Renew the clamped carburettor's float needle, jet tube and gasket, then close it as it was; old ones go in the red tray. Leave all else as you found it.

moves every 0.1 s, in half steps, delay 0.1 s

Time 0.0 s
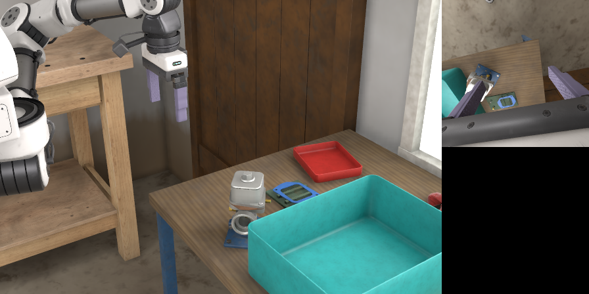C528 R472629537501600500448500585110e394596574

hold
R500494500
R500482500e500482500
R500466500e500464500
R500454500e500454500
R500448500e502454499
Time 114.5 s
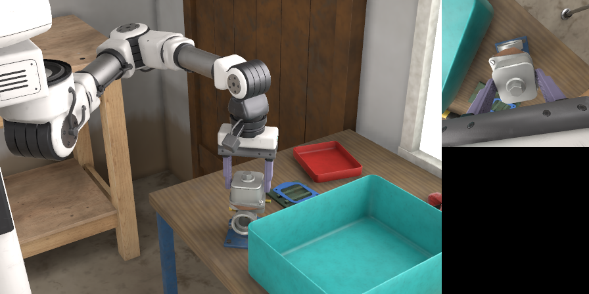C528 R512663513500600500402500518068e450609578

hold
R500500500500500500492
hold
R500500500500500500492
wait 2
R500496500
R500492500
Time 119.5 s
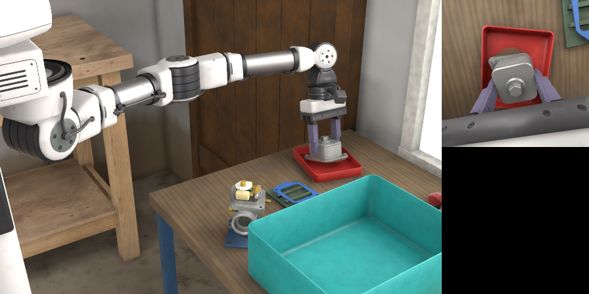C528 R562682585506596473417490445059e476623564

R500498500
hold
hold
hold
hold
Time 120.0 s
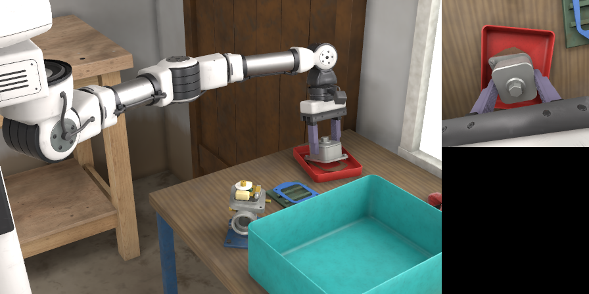C528 R562683585506596473417490445059e476623564

R500500500
R498500501498500499500
R499498502489500497500
R502496506481500497500
R502492506478500495500
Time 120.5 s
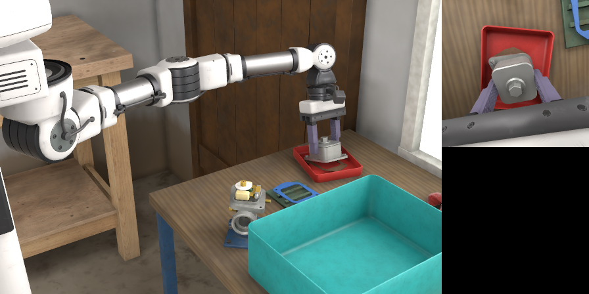C528 R562682585508595470417489446059e477624564

R499486504482500494500
R499470504491500496500
R500454500
R497446497
R495450495501500502500
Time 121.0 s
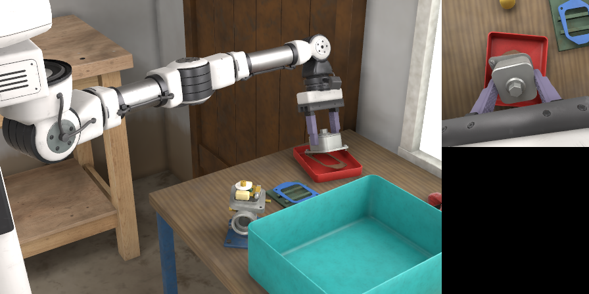C528 R562676586511590458416485447059e482622559

R486468485505502503500
R476488471509502504500
R469496469511500503500
R471496468511500503500
R462496458516502504500
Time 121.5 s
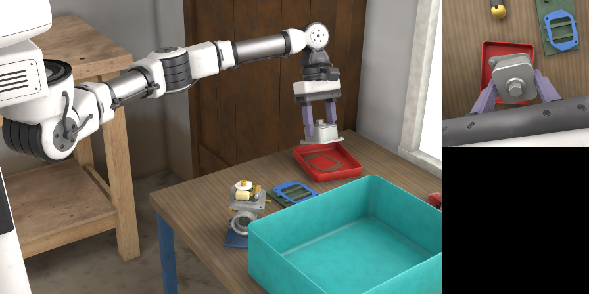C528 R558669582508593464416487447059e469619569

R447500441522504505500
R436502430527504507500
R428502424531504508500
R431504425531504508500
R443504439524502506500
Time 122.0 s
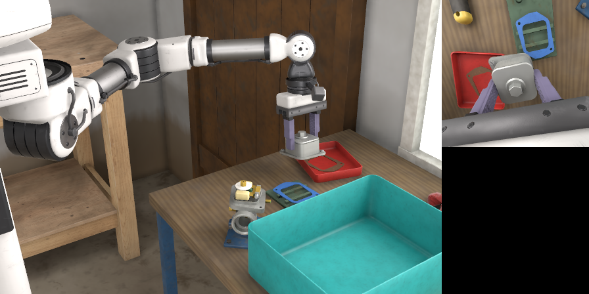C528 R544669566503599486415495447059e452615578

R460502457516502504500
R480500478
R497500495502500501500
hold
hold
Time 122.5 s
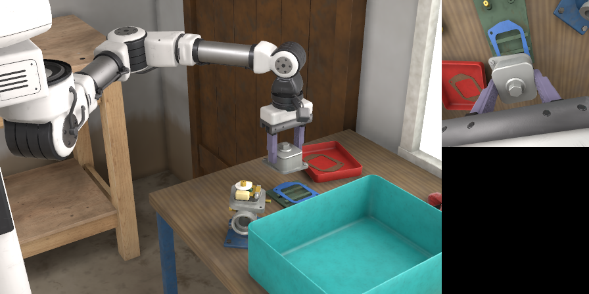C528 R535669556500600500415500448059e448611579

R500498500
hold
R508506483
R521518461
R527526454
R523532461
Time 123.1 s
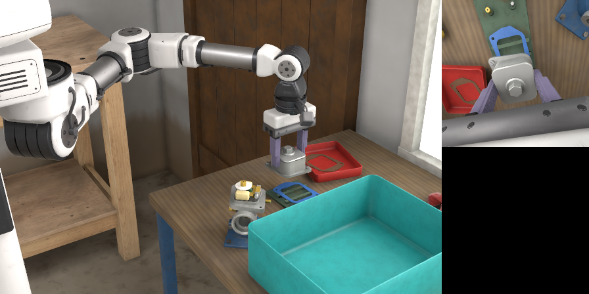C528 R537671552500600500415500448059e451612578

R514532476
R507530488
R503522497
hold
hold
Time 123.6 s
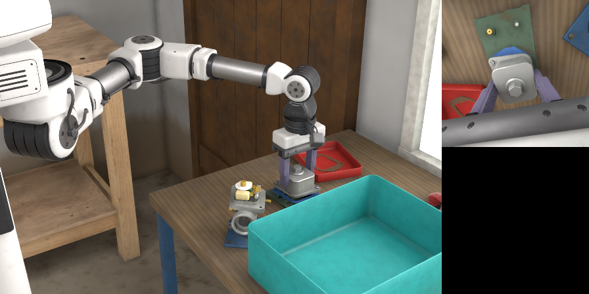C528 R541679546500600500415500448059e456616576

hold
hold
R498502501
R498506499498500501500
R498510501
R500510500
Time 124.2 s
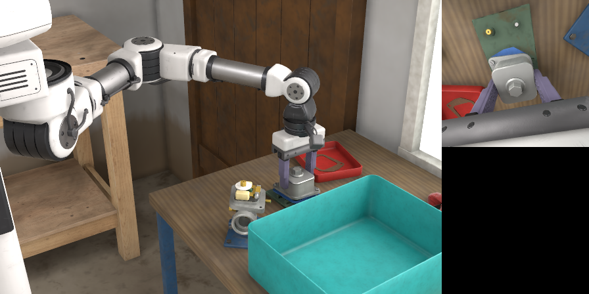C528 R541680546500600499415499448059e456616576

R500508500
R500506500
R501508502
R500508500
R500500500
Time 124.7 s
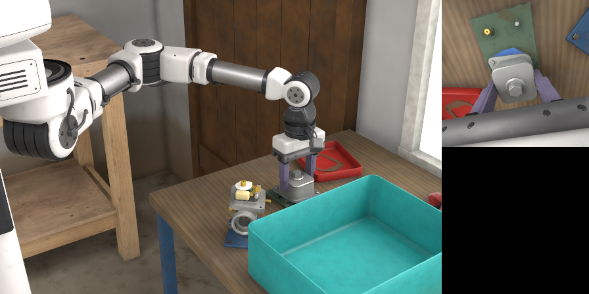C528 R541682546500600499415499448059e456617576

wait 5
R500500500500500500517
hold
hold
hold
hold
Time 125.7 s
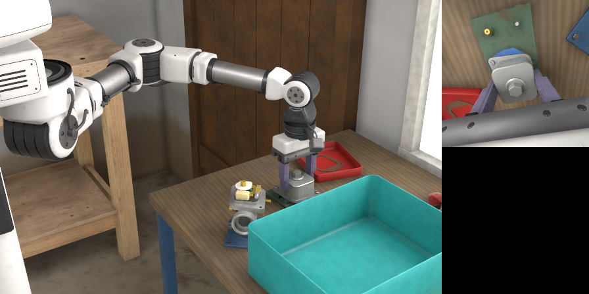C528 R541682546500600499415499448060e456617576

hold
hold
R498486501
R500466500
R500450500500502500500
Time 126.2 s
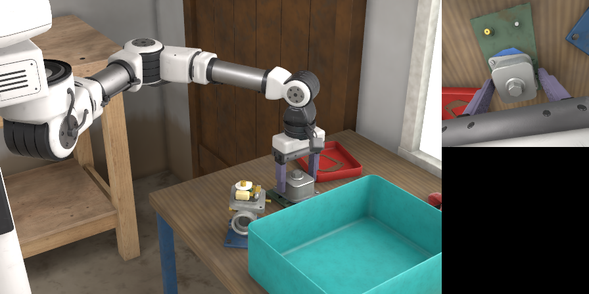C528 R541681546500600499415499448076e456617576

R499446498500504500500
R488438487501522502500
R474428472500544500500
R462430456500566500500
R453442446500584500460
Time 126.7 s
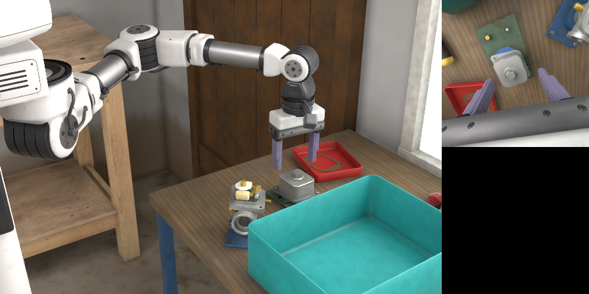C528 R538665543500600500407499463076e454609577

R448456443501592502460
R447468441499594502460
R447474441498594501500
R447480441498592501460
R447488441501592502469
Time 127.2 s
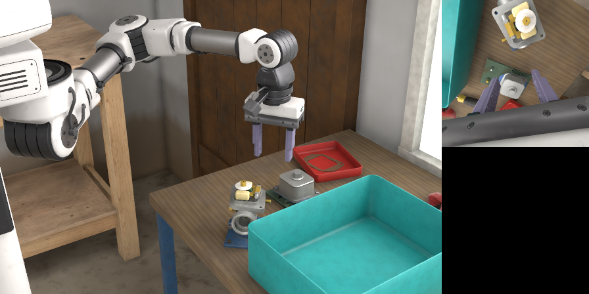C528 R524653528500600500411500545048e450604578

R449498441501592502500
R458514451499574502500
R471528468498550501500
R485524483498526501500
R495512495
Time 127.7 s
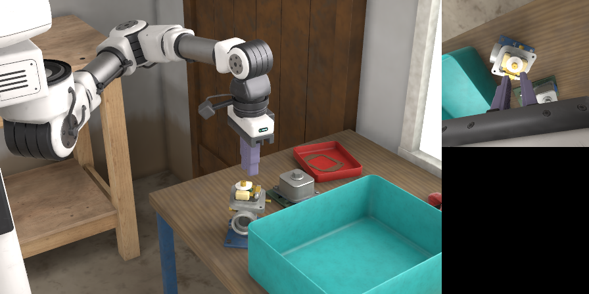C528 R513654514500600501463499593017e451608578

hold
R501500502500500500500
hold
hold
R496506501e497512503
R488516501
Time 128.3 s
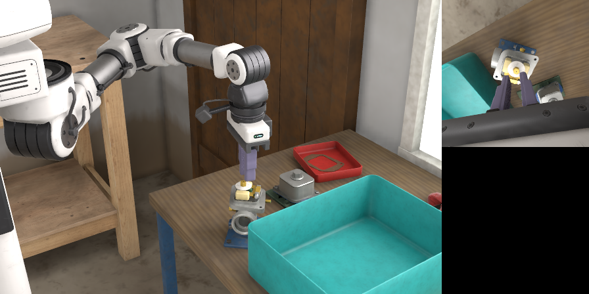C528 R512656514500600501467499594017e451609578

R488522501500498500500
R494520502
R498514501
R500506500500500500483
hold
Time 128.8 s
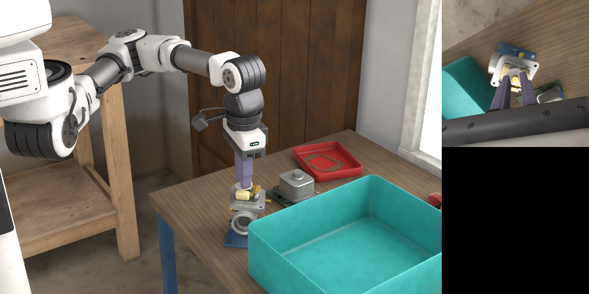C528 R510660514500600501466499594017e449613579

hold
hold
hold
R500498500500466500500
R500498500500418500500
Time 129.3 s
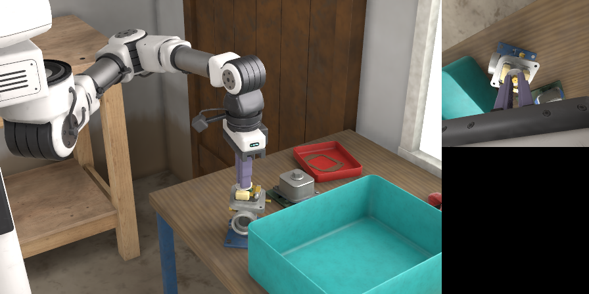C528 R510661514500600501466499594010e449613579

R500498500500390500500
R500498500502384499500
R500498500502384499500
R500498500502384499500e498480499
R500498500500384500500
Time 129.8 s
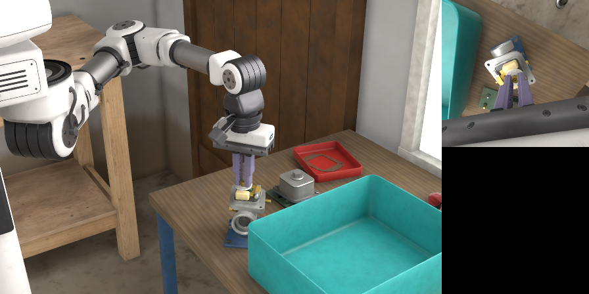C528 R510660514500600501404500528010e448607579

R500498500500382500500
R500498500501382502500
R500500500502384501500
R500500500502384499500
R500500500502384499500e493476498
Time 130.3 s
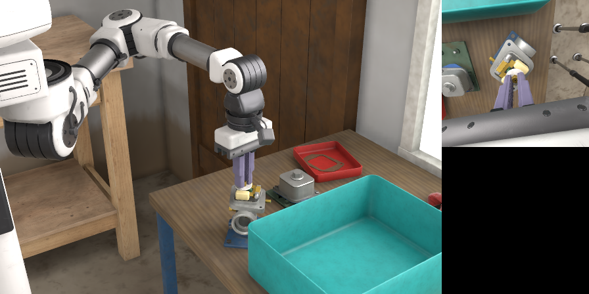C528 R510660514499600500431499427010e447600578

R500500500500384500500
R500500500500382500500
R501500502502382501500
R501500502502384501500
R501500502502384501500e494468493
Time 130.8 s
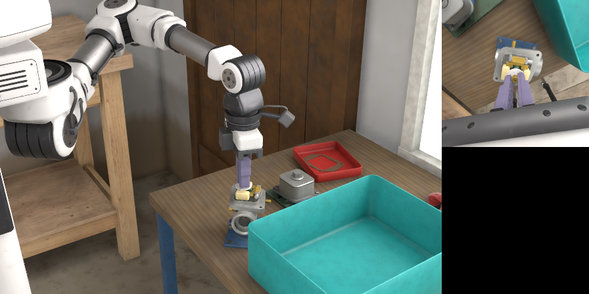C528 R510660514500600499533499406010e445592576

R501500502502384499500e501498498
R501500502502382499500e500502500
R501500502502382501500
R501500502502384501500e502500499
R501500502502386501500e502506501
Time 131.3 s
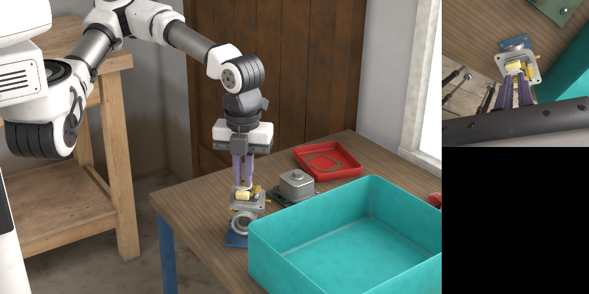C528 R510660513501600499599499487010e445588575

R501500502502418499500
R501500502502464499500
hold
hold
R501500502500500500510
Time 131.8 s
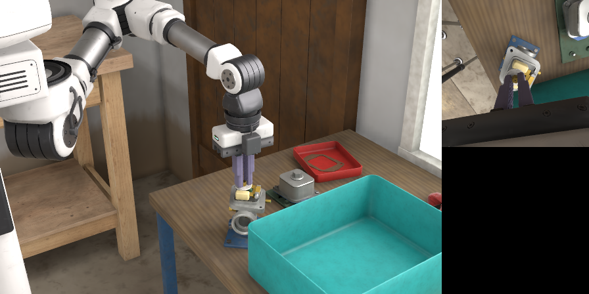C528 R510660514501600500590499544010e445588575

R501500502500500500507
hold
hold
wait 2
R500500500500516500500
R500500500500558500500
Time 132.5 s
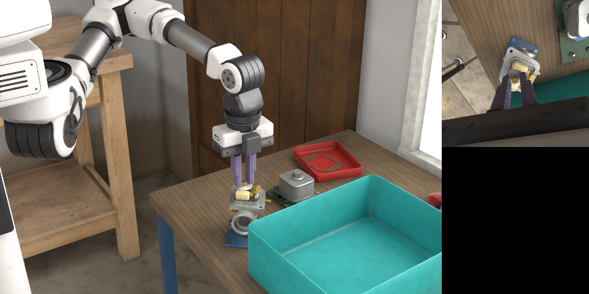C528 R510660514501600500590499544017e445588575

R500500500500598500500
R499500498500614500500
R499500498498616501500e505540511
R500500500498616501500
R500500500500616500500
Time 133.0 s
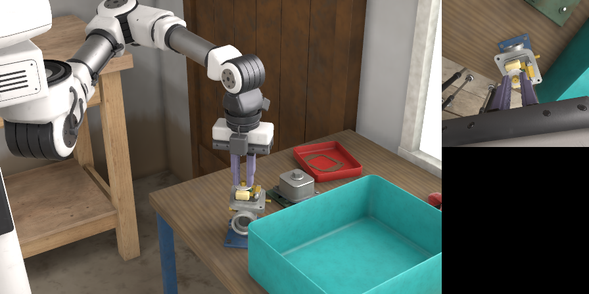C528 R510660514500600499593500463017e446595577

R499500498500616500500
R499500498498616501500
R500500500498616499500
R501500502498616499500
R500500500500616500500e509532502
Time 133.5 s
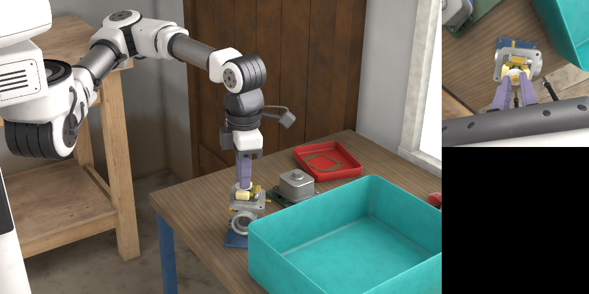C528 R510660514500600499510499401017e447603578

R500500500500616500500
R500500500500616500500
R500500500498616501500
R500500500498616501500
R500500500500616500500
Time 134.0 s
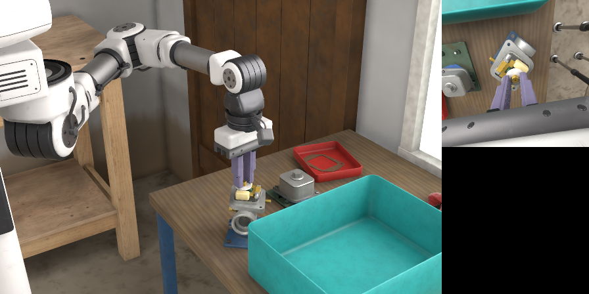C528 R510660514499600500416499445017e449610579

R500500500500616500500
R502500499498616501500
R502500499498616501500
R500500500500616500500e498490501
R500500500500616500500e496480501
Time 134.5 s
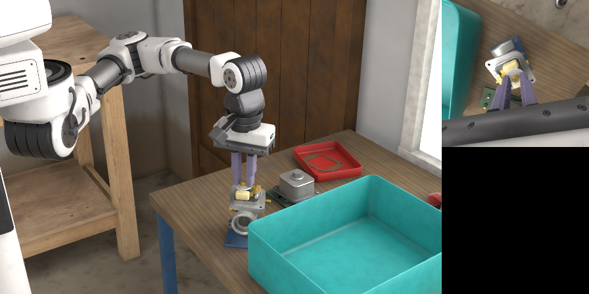C528 R510660514499600500413499549017e450614579

R498500501498616501500
R500500500498616501500
R500500500500602500500
R500500500500558500500
R500500500500518500500
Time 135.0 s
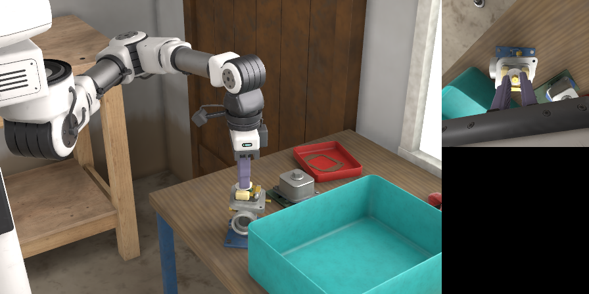C528 R510660514500600501499499600017e449614579

hold
hold
R500500500500500500492
hold
hold
hold
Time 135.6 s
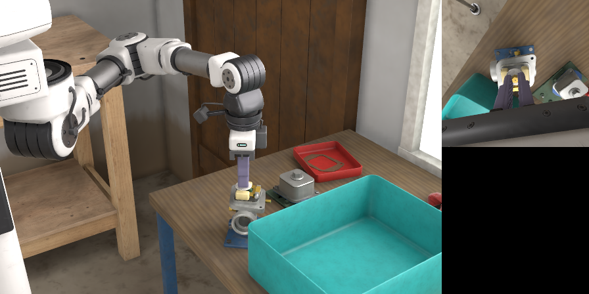C528 R510660514500600501507499600010e449614579

R500500500500484500500
R500500500500442500497
R500500500500404500500
R500500500502386499500
R500500500502384499500
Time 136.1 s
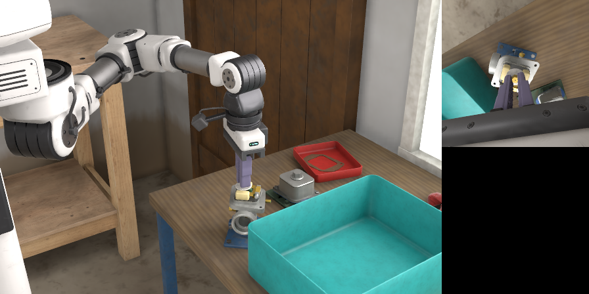C528 R510660514500600500458500591010e449612579

R500500500500384500500e498484499
R500500500500384500500
R500500500502384499500
R500500500502384499500
R500500500500384500500
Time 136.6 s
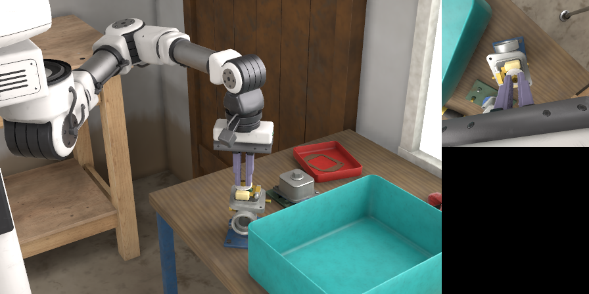C528 R510660514500600501400500505010e448607579

R500500500500384500500e496484499
R500500500500384500500
R500500500500384500500
R500500500502384501500
R500500500502384501500
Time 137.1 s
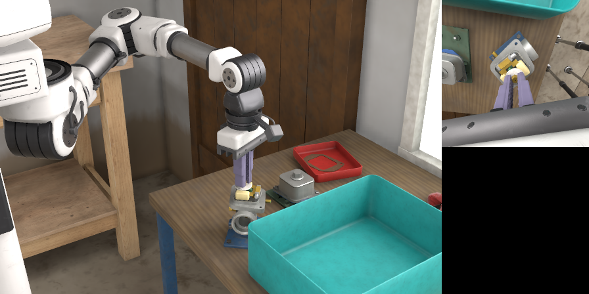C528 R510660514500600499450499414010e447601578

R500500500502384499500
R500500500500384500500
R501500502500384500500e494474493
R501500502502384499500
R501500502502384501500e498480494
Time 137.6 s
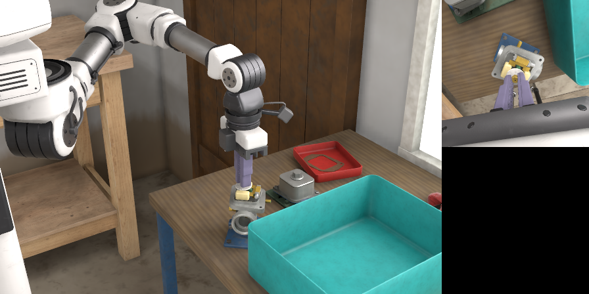C528 R510660514500600499553499415010e445592576

R501500502502384501500e502502499
R501500502502384499500
R501500502502384499500
R501500502502384501500e503490495
R501500502502398501500e503510503
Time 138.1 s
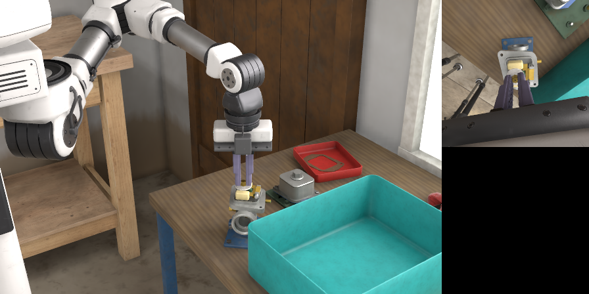C528 R510660513501600499600499508010e445587575

R501500502500442500500
hold
R501500502502498499500
hold
hold
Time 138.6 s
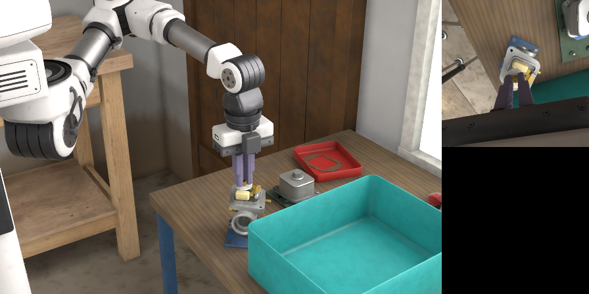C528 R510660514501600500590499543010e445588575

R501500502500500500507
hold
hold
hold
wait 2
R500500500500516500500
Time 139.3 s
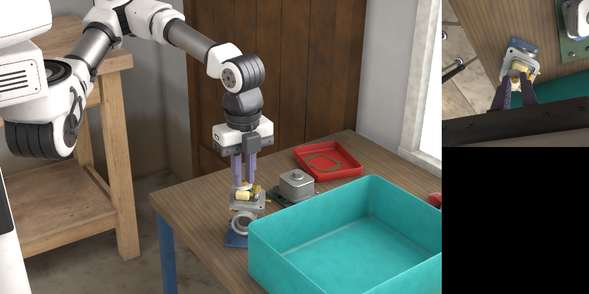C528 R510660514501600500590499544017e445588575

R500500500500560500500
R500500500500598500500
R499502498498612501500
R499502498498616501500e505540511
R500500500500616500500
